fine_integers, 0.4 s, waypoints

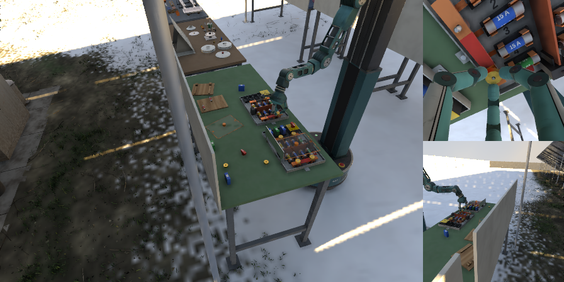R 517 121 907, -9 -5 -99, -86 -50 10, 22, tips 0 -19 152, 16 9 152, -17 10 152. Base. Camera 1142 1261 1890, -11 -72 -69, -97 24 -9
51673,12141,90738,26474,-15166,-731,2159,0,-1912,15184,1595,921,15231,-1711,988,15217,0,0,0

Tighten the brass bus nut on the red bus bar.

51548,12099,90947,30138,-3473,-181,3358,0,-2601,15185,2227,1339,15197,-2223,1295,15186,0,0,2
